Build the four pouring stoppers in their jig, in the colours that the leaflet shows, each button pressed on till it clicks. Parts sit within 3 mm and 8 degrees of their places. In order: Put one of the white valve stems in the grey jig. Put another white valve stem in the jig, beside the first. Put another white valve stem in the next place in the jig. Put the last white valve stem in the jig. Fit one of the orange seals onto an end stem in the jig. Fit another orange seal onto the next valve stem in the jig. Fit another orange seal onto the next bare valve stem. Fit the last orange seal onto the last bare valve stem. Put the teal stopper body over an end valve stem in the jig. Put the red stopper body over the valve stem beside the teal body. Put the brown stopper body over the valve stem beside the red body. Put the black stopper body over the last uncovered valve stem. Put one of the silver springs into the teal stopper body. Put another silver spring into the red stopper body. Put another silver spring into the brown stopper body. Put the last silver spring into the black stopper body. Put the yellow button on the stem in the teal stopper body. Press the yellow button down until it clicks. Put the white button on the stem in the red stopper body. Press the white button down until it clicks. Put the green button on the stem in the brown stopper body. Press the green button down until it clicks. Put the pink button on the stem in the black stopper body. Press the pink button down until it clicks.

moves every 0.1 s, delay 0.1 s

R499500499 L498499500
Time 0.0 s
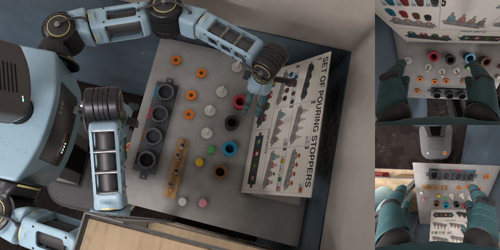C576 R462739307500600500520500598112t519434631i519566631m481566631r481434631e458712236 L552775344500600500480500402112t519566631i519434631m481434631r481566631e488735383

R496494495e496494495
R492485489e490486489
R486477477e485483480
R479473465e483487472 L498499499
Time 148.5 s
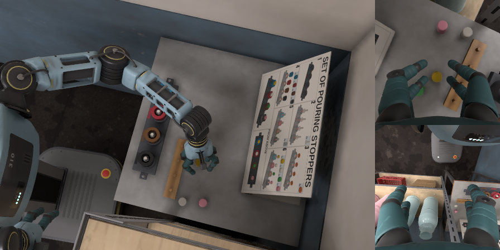C576 R416739241500600500517500599112t519434631i519566631m481566631r481434631e415717173 L513812295508591458402500482037t519527631i519474631m481473631r481527631e447769363

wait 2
L499500500
hold
L499501500
L499506500
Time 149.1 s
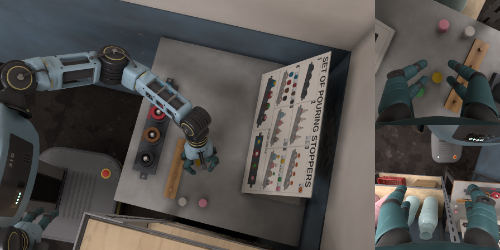C576 R416739241500600500517500599112t519434631i519566631m481566631r481434631e415717173 L513813295508591458402500481037t519527631i519474631m481473631r481527631e447769363

L499512500
L499515500
L499513500
L499507500
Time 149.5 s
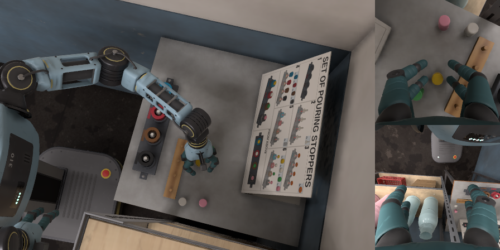C576 R417739241500600500517500599112t519434631i519566631m481566631r481434631e415717173 L513817295508591458402500481037t519527631i519474631m481473631r481527631e446771363

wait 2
L499500501
hold
Lt500495500i500505500m500504500r500496500
L499500500
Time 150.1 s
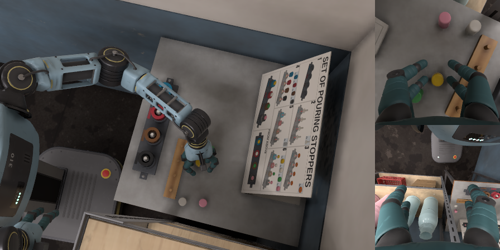C576 R416739241500600500517500599112t519434631i519566631m481566631r481434631e415717173 L513818295508591458402500481037t519527631i519474631m481473631r481527631e446771363

Lt500495500m500504500r500496500
Lt500495500i500505500m500504500r500496500
L499500500m500504500r500496500
Lt500499500i500501500m500501500r500499500
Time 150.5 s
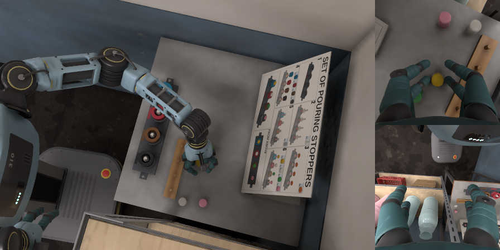C576 R416739241500600500517500599112t519434631i519566631m481566631r481434631e415717173 L513818295508591458402500481024t519520631i519480631m481478631r481522631e446771363

L498498501t500496498i500507498m500507498r500493498
L495491508t500499500i500501500m500502500r500498500
L490483518500499500500t500496499i500506499m500506499r500494499
L483477534500498500500t500492498i500511496m500512496r500488496
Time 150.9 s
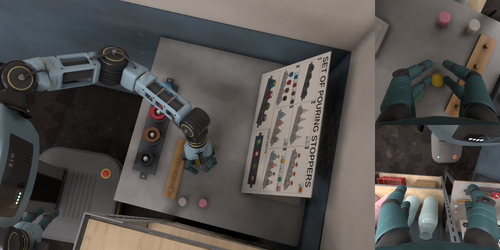C576 R417739241500600500517500599112t519434631i519566631m481566631r481434631e415717173 L512817296508591458402500481018t519517630i519483630m481481631r481519631e446771364

L476475547500497500500t500502501i500498501m500501501r500499501e477493542
L472475557500496501500
L469476560500497501500
L469477560500497501500
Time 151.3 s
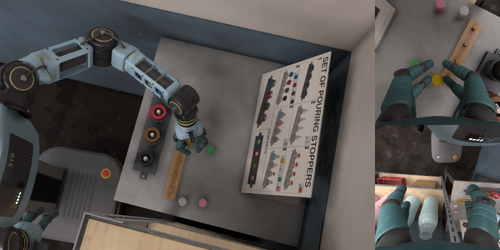C576 R416739241500600500517500599112t519434631i519566631m481566631r481434631e415717173 L503807315511590459403501476019t519518631i519483631m481480632r481520632e435767382

L469478560500497501500
L470478560500497501500
L470479561500497501500m500502499r500498499
L470481560500497501500
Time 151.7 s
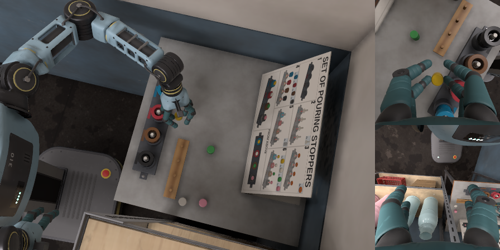C576 R417739241500600500517500599112t519434631i519566631m481566631r481434631e415718173 L494800336513590459404501472021t519519631i519482631m481481632r481519632e421755398

L471486557500497501500
L476495546500497501500m500502499r500498499
L483504532
L490509517
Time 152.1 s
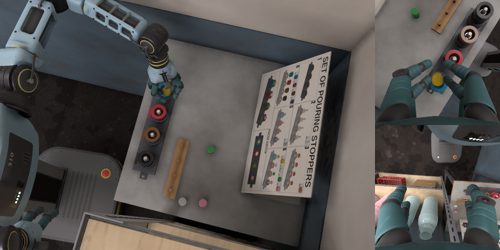C576 R416739241500600500517500599112t519434631i519566631m481566631r481434631e415718173 L486798353514590459405500469021t519519631i519482631m481481631r481519631e409736405

L495509507
L498505502
Lr500497499
Lm500503499
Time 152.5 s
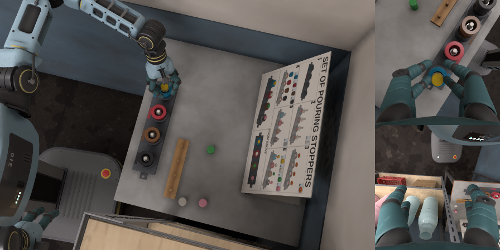C576 R417739241500600500517500599112t519434631i519566631m481566631r481434631e415718173 L485800355513590459405500469021t519519631i519482631m481481631r481519631e408734405

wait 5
L499499499
hold
Lm500503499
Lr500497499
hold
hold
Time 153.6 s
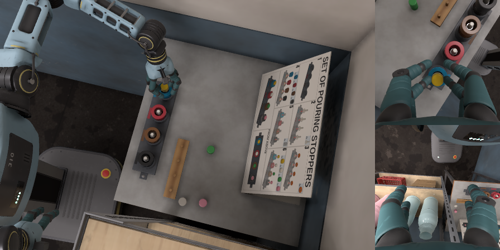C576 R417739241500600500517500599112t519434631i519566631m481566631r481434631e415718173 L485800355513590459405500469021t519519631i519482631m481481631r481519631e408734405

L498503499
L498507499
L498510499
L498509499
Lm500504500
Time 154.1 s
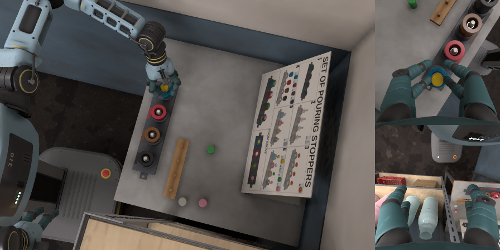C576 R417739241500600500517500599112t519434631i519566631m481566631r481434631e415718173 L485803355513590459405500469021t519519631i519482631m481481631r481519631e408735405

L499502500r500496500
hold
Lm500504499
Lr500496499
Lt500505500i500494500m500498499r500501499
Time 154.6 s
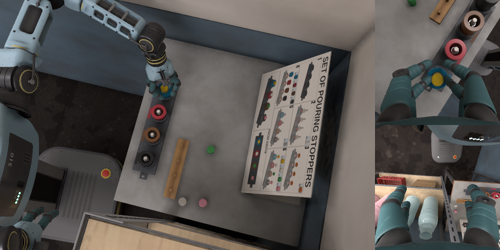C576 R416739241500600500517500599112t519434631i519566631m481566631r481434631e415718173 L485804355513590460405500469021t519519631i519482631m481481632r481519632e408736405

Lt500508500i500491500m500494499r500506499
Lm500493499r500507499
Lm500494500r500507500
Lr500504500
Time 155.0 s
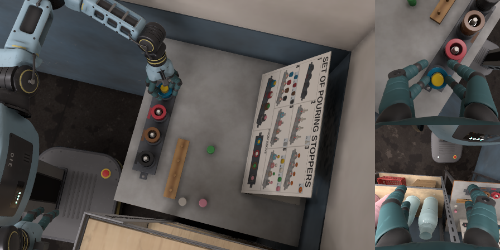C576 R417739241500600500517500599112t519434631i519566631m481566631r481434631e415718173 L485804355513590459405500469036t519526631i519474631m481475631r481525631e408736405

hold
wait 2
L499490499
L501482500
L510481503
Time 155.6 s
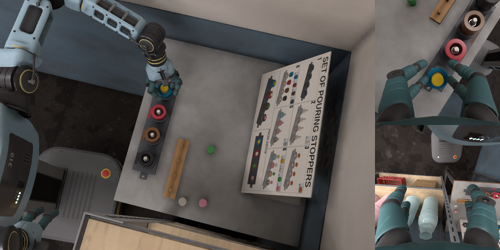C576 R417739241500600500517500599112t519434631i519566631m481566631r481434631e415718173 L485803355513590460405500469037t519527631i519473631m481474631r481527631e408735405

L518489505
L518500505
L511508503
L504511501
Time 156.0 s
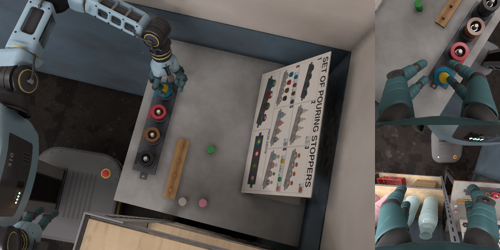C576 R417739241500600500517500599112t519434631i519566631m481566631r481434631e415718173 L490800356513590459405499469037t519527631i519473631m481474631r481527631e411742404

L500509500
hold
L499506500r500499501
L500506500
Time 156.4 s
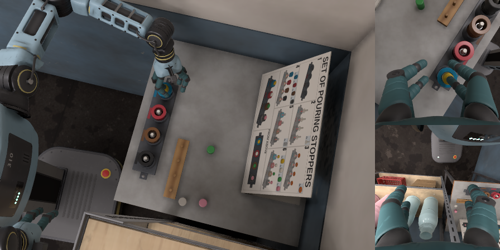C576 R416739240500600500517500599112t519434631i519566631m481566631r481434631e415718173 L490801357513591459405499469037t519527631i519473631m481474631r481526630e412743404

hold
Lr500501502
L500504500
L500495499
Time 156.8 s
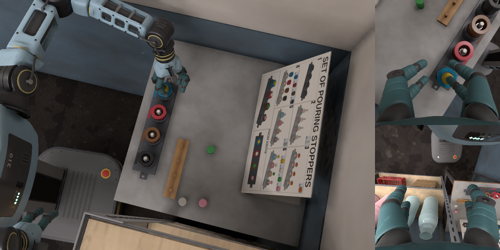C576 R416739240500600500517500599112t519434631i519566631m481566631r481434631e415718173 L490801357512591460405499469037t519527631i519473631m481474631r481526630e412743404

L500484496r500501503
L502474481r500501502
L502470464r500501500
L503480447r500500499
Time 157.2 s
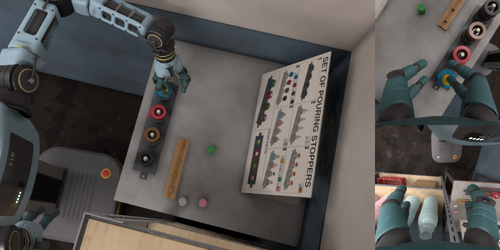C576 R417739241500600500517500599112t519434631i519566631m481566631r481434631e415718173 L491796354513591460405499469037t519527631i519473631m481474631r481527632e412743404

L505493437
L506504433
L507509432
L506512432
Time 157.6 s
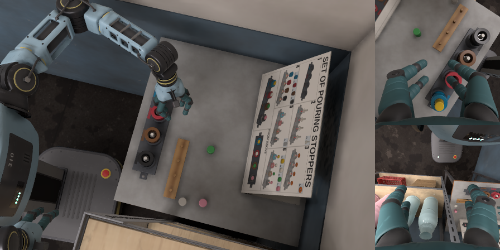C576 R417739241500600500517500599112t519434631i519566631m481566631r481434631e415717173 L493794330513591460405499469038t519527631i519473631m481474631r481527631e425758395

L505513432
L505513432
L505513432
L505514432
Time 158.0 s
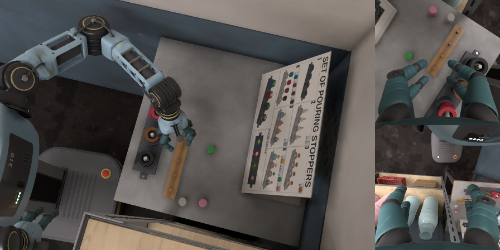C576 R416739241500600500517500599112t519434631i519566631m481566631r481434631e415717173 L495799306513591460405499469038t519527631i519473631m481474631r481527631e436767381

L505514433
L505514433
L505514434
L505515435
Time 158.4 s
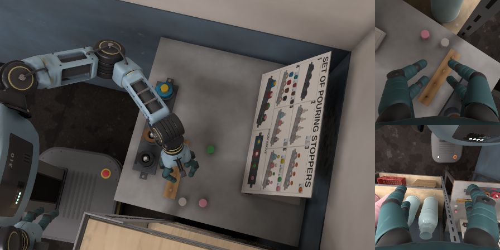C576 R417739241500600500517500599112t519434631i519566631m481566631r481434631e415717173 L497804283512591460405499469038t519527631i519473631m481474631r481527631e445772364

L505516440
L504517452
L502516467
L501513483
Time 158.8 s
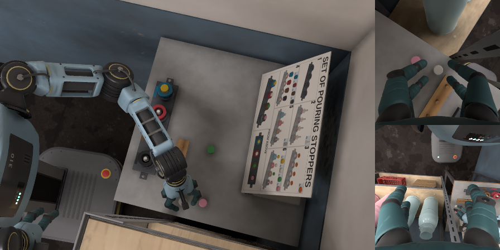C576 R417739240500600500517500599112t519434631i519566631m481566631r481434631e415717173 L499810264513591460405500469038t519527631i519473631m481474631r481527631e449773349

L500510494
hold
hold
hold
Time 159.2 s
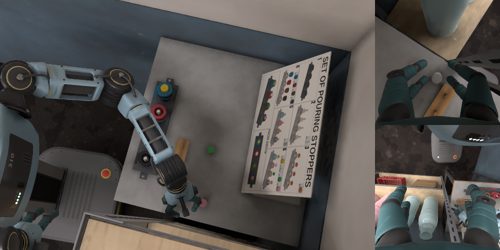C576 R416739241500600500517500599112t519434631i519566631m481566631r481434631e415717173 L499812263513591460405500469038t519527631i519473631m481474631r481527631e449773348

hold
hold
hold
L499500501
L499500502
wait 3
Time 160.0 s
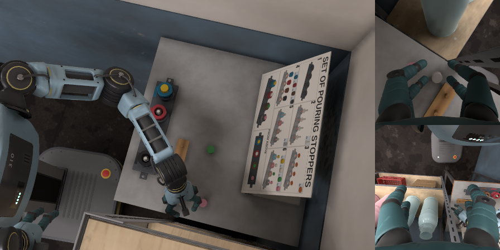C576 R416739240500600500517500599112t519434631i519566631m481566631r481434631e415717173 L499812263513591460405500469038t519527631i519473631m481474631r481527631e449773348

L499507501
L500513502
L500516502
L499513502
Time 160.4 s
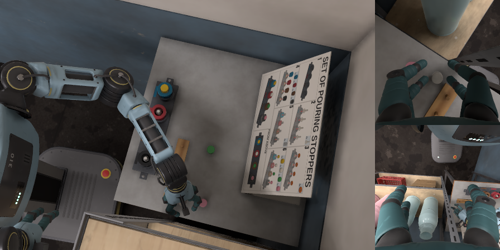C576 R416739240500600500517500599112t519434631i519566631m481566631r481434631e415717173 L499816263513591460405500469038t519527631i519473631m481474631r481527631e448774348

L499508501
hold
hold
hold
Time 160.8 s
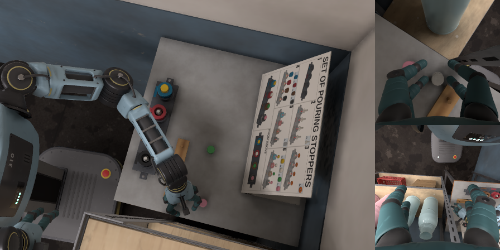C576 R416739241500600500517500599112t519434631i519566631m481566631r481434631e415717173 L499818263513591460405500469038t519527631i519473631m481474631r481527631e448775348

Lt500494500i500505500m500505500r500494500
L499500501
Lt500494500i500505500r500494500
Lt500496500i500505500m500505500r500495500
Lt500496499i500506499m500505499r500494499
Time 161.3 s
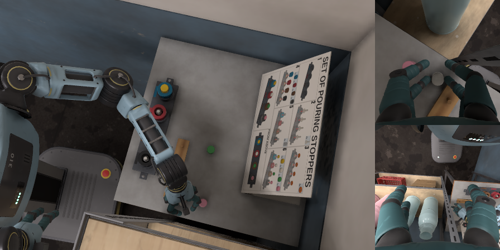C576 R416739241500600500517500599112t519434631i519566631m481566631r481434631e415717173 L499818264513591460405500469027t519520631i519478631m481478631r481521631e448775348

L499497501t500499500i500503500m500503500r500498500e499502497
L498487503
L496474508
L492465524r500499499
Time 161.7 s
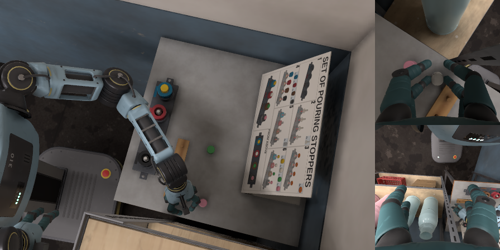C576 R417739240500600500517500599112t519434631i519566631m481566631r481434631e415717173 L499816264513590459405500469021t519519631i519481631m481480631r481520632e447775348

L488463540
L484469555m500502500r500498499
L482476562
L481482566
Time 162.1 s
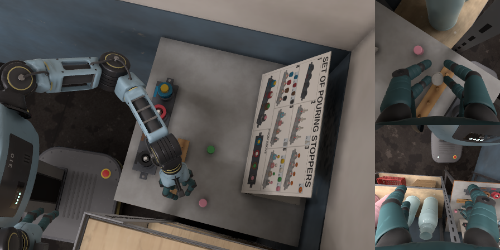C576 R416739241500600500517500599112t519434631i519566631m481566631r481434631e415717173 L495803281514590459405501468021t519519631i519481631m481481631r481520631e445772364

L480485567e471490554
L480487567
L480488567m500503500r500497500
L480489567
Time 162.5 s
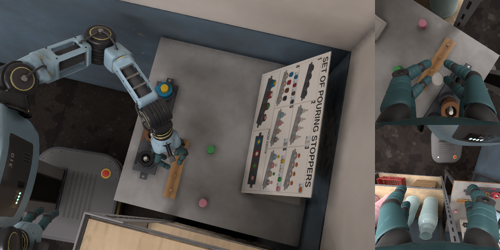C576 R416739241500600500517500599112t519434631i519566631m481566631r481434631e415718173 L489799304514590459405501468021t519519631i519481631m481481632r481519631e434767384

L480490567m500503499
L480493566r500497499
L481497563
L485504550
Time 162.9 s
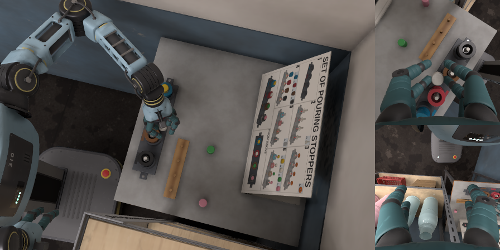C576 R416739241500600500517500599112t519434631i519566631m481566631r481434631e415718173 L482796327514590459405500468021t519519631i519481631m481481632r481519631e418753400

L489510534
L494511518r500497499
L497510508m500503499
L498506502
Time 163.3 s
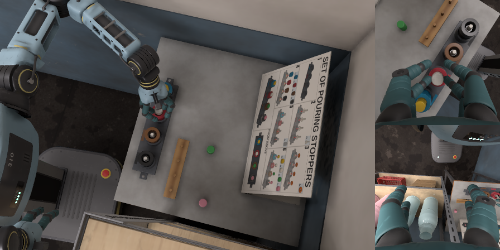C576 R416739241500600500517500599112t519434631i519566631m481566631r481434631e415718173 L480799336514590459405500469021t519519631i519481631m481481631r481519631e412743404

Lr500496499
hold
Lm500503498
hold
hold
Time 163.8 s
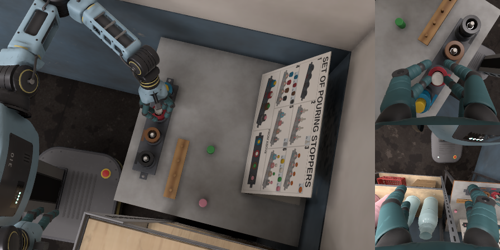C576 R416739241500600500517500599112t519434631i519566631m481566631r481434631e415718173 L480801336513590459405500469021t519519631i519481631m481481631r481519631e412743404

hold
L499499499m500504499
L499499498
hold
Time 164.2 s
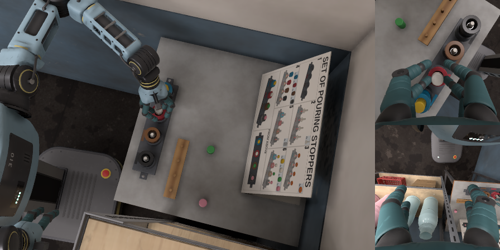C576 R416739241500600500517500599112t519434631i519566631m481566631r481434631e415718173 L480800336513590460405500469021t519519631i519481631m481481630r481519631e412743404

Lm500504500
hold
hold
hold
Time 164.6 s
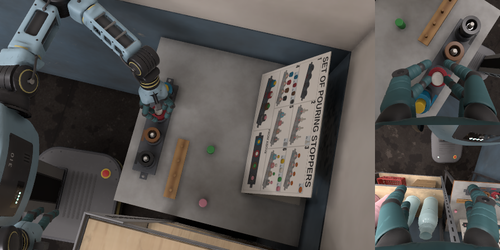C576 R417739241500600500517500599112t519434631i519566631m481566631r481434631e415718173 L480800335513590460405500469021t519519631i519481631m481481631r481519631e412744404

Lr500496498
L498501500
L498505501
L498508501
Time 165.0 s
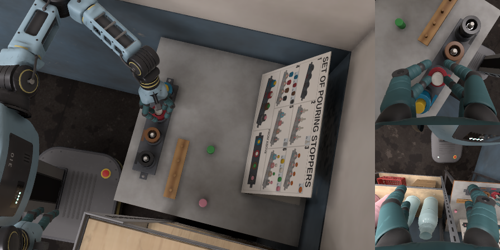C576 R417739241500600500517500599112t519434631i519566631m481566631r481434631e415718173 L480801336513590459405500469021t519519631i519481631m481481631r481519631e412744404

L498509501r500496499
L498508500
Lm500505499
hold
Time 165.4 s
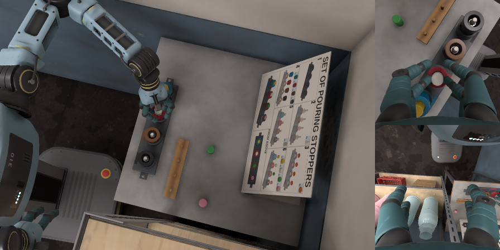C576 R417739241500600500517500599112t519434631i519566631m481566631r481434631e415718173 L480804336513590459405500469021t519519631i519481631m481481631r481519631e412744404

hold
Lt500506500i500494500m500498499r500502500
Lt500508500i500492500m500495499r500505500
Lm500494499r500506500
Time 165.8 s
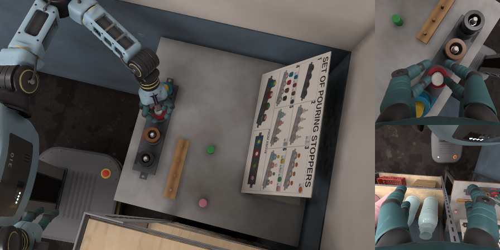C576 R416739241500600500517500599112t519434631i519566631m481566631r481434631e415718173 L480804336513591460405500469030t519523631i519477631m481480631r481521631e412744404

Lm500494500r500506500
hold
hold
hold
hold
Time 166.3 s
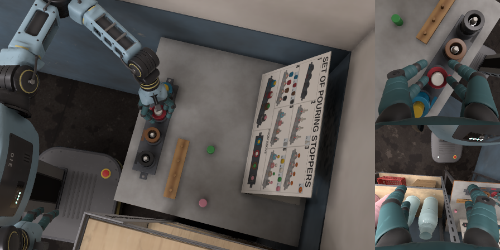C576 R416739241500600500517500599112t519434631i519566631m481566631r481434631e415718173 L480804336513590460405500469037t519527631i519473631m481474631r481526631e412744404

L499490500
L501482500
L510482503
L519489505
L518499505
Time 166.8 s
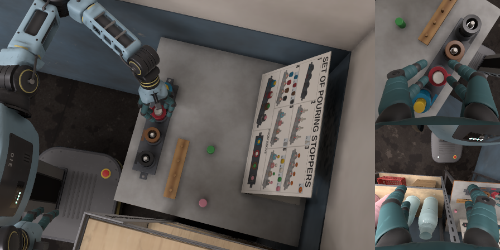C576 R416739241500600500517500599112t519434631i519566631m481566631r481434631e415718173 L482799336513590460405500469037t519527631i519473631m481474631r481526631e413746403

L512507503
L504511501
L500510500
hold
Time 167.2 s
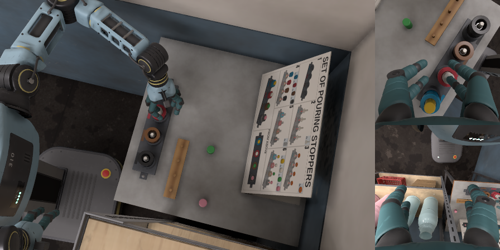C576 R416739241500600500517500599112t519434631i519566631m481566631r481434631e415717173 L486801338513590459405500469037t519527631i519473631m481474631r481527630e415749402

hold
Lr500501502
Lr500502503
hold
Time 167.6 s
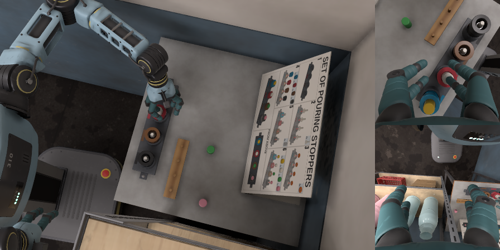C576 R416739241500600500517500599112t519434631i519566631m481566631r481434631e415718173 L486801337512591460405499469037t519527631i519473631m481474631r481525630e415750402

L500504500r500502503
L500496500r500503502
L502487498r500503502
L511479489
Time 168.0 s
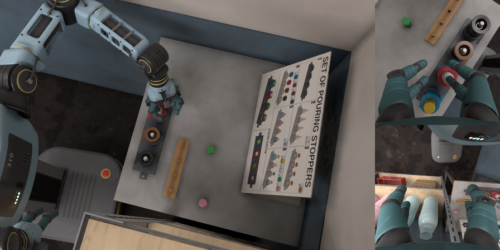C576 R417739241500600500517500599112t519434631i519566631m481566631r481434631e415718173 L486800338512591460405499469037t519527631i519473631m481474631r481527632e415750402

L522475480r500501500
L533486470r500499499
L540500464
L543513461
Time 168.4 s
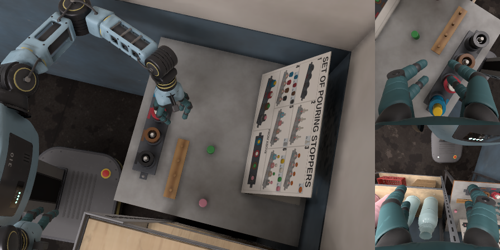C576 R416738241500600500517500599112t519434631i519566631m481566631r481434631e415718173 L496795329513590459405499469037t519527631i519473631m481474631r481527632e427760393

L544519460
L543522461
L542523462
L540524464
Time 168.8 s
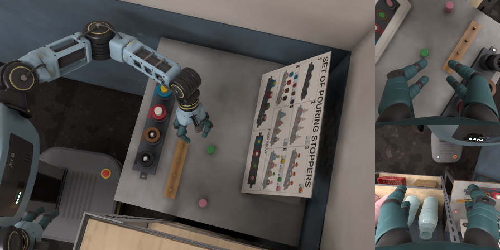C576 R417739241500600500517500599112t519434631i519566631m481566631r481434631e415717173 L511802316512591459405498469037t519527631i519473631m481474631r481527631e440767377

L536523468
L527521476
L517518485
L508513493
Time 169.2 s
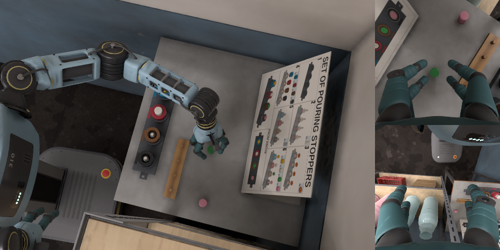C576 R417739241500600500517500599112t519434631i519566631m481566631r481434631e415717173 L522810306512591459405499469037t519527631i519473631m481474631r481527631e447768364

L503509498
hold
hold
L499501500
